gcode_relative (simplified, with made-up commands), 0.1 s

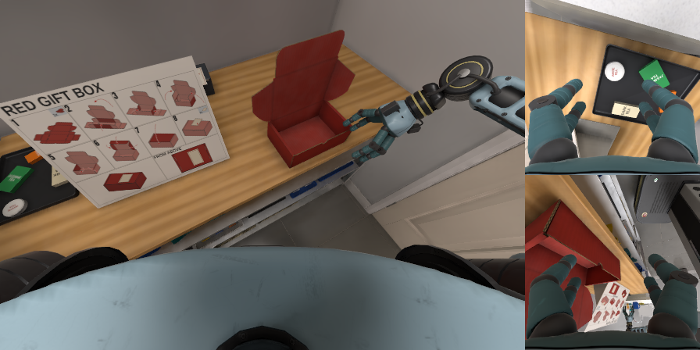R 431 -268 959, 0 57 -82, -100 0 0, 96, tips 19 -56 131, 19 56 131, -19 56 131, -19 -56 131. L 265 732 985, -1 -1 -100, 76 65 -1, 79, tips 18 47 132, 19 -48 131, -19 -48 131, -19 48 131. Base. Head 0 63. Camera 115 1 1358, 46 0 -89, -1 -100 0

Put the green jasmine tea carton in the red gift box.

T1 G91 G1 X0.0 Y0.0 Z0.0 A0.0 B0.0 C0.0 S95.7
T2 G91 G1 X11.9 Y-2.0 Z-3.1 A-0.1 B0.1 C6.0 S74.5
T2 M100 (thumb) -0.2 5.6 -1.0
T2 M100 (index) 0.0 -5.9 0.0
T2 M100 (middle) 0.0 -5.4 0.0
T2 M100 (ring) 0.0 4.9 0.0
